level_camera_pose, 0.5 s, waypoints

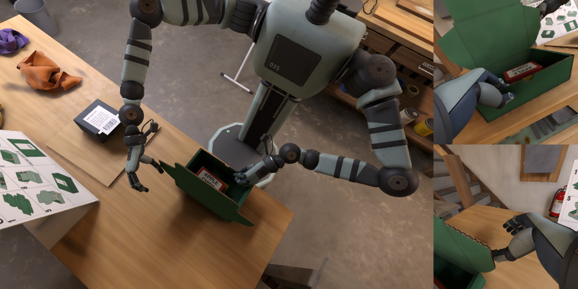R -122 663 201, 65 63 -43, -55 0 -83, 57, tips 13 5 104, 18 74 105, 3 74 105, -11 75 102. L 157 754 256, -57 81 17, 54 21 82, 0, tips 14 -33 103, 18 -42 105, 3 -41 104, -11 -40 102. Base. Camera 805, 10 89 44, 99 -11 0
R469666300565563457445500417057t500500500i500500500m500500500r500500500 L539688314443581517554521582000t500500500i500500500m500500500r500500500 B500500500

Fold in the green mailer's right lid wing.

R476667309566562456445500417029t501524497i500486499m500492499r500498500 L539691314444581517554520582000t504465478i497525485m502510494r502508496
